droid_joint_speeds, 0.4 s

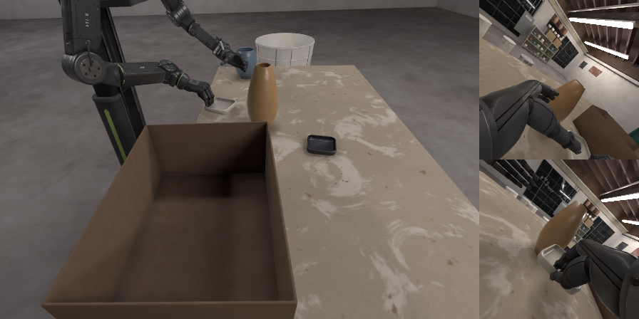R joints -14 25 -52 105 -58 -57 90, 335 -89 115, 38 2 -93, 92 -13 37, 0, tips 14 33 104, 18 45 106, 2 42 104, -11 39 102, -23 39 91. L joints 7 38 -46 83 -19 33 134, 422 74 215, -11 -99 -9, -99 11 2, 81, tips 13 10 103, 18 -89 104, 3 -89 105, -11 -90 102, -24 -88 86. Torso joints 900. Camera 543 -1051 572, -8 78 -62, 100 7 -4

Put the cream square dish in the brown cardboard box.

[-0.04, 0.67, 0.20, 0.66, 0.56, 0.06, -0.24, 1.00, 0.000, 0.000, 0.000, 0.000, 0.000, 0.000, 0.000, 0.000, 0.000, 0.000, 0.000, 0.000, 0.000, 0.000, 0.000, 0.00, 0.00, 0.00, 0.00, 0.00, 0.00, 0.00, 0.00, 0.000, 0.000, 0.000, 0.000, 0.000, 0.000, 0.000, 0.000, 0.000, 0.000, 0.000, 0.000, 0.000, 0.000, 0.000, -0.001]
